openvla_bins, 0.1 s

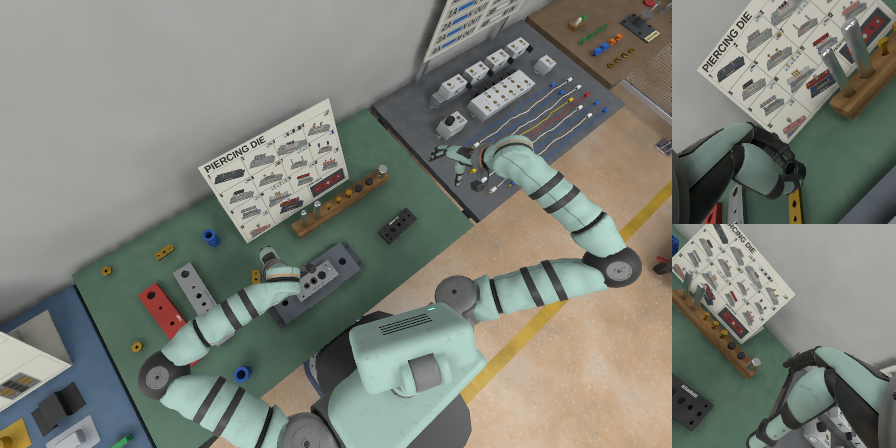R 297 -147 856, -8 36 93, -61 -76 24, 81, tips 13 -10 103, 20 89 104, 5 90 105. L -181 112 902, -9 36 93, 58 78 -24, 18, tips 13 -24 104, 20 -55 105, 5 -55 105. Base. Camera 1844, 8 -36 -93

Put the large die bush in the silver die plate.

128 128 128 128 128 128 255 128 128 128 128 128 128 128 128 128 145 131 128 127 131 138 10 128 128 128 128 128 128 128 128 128 128 128 128
